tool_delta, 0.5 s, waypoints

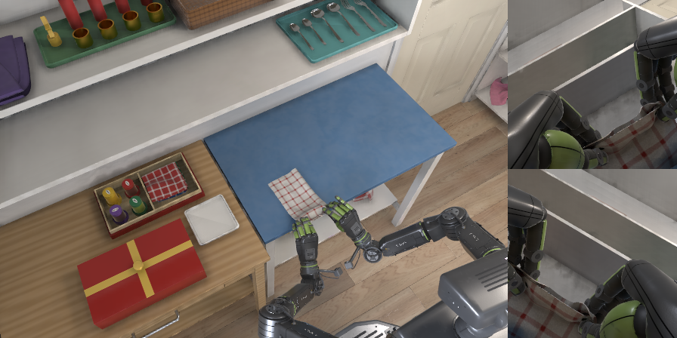R 212 1349 690, -69 10 72, -14 -99 1, 0, tips 14 37 124, 22 50 125, 4 49 125, -12 47 122, -28 90 109. L 131 1353 645, -19 11 98, -8 99 -12, 0, tips 16 -38 126, 22 -52 126, 4 -52 126, -12 -47 121, -27 -49 110. Base. Camera 2206, -3 84 54, 100 4 0

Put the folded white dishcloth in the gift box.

R476696500552507515500t503514495i498491496m500497499l500500500 L473304499447508486500t501479493i498511496m500506497r500500500l500499500 B500500500
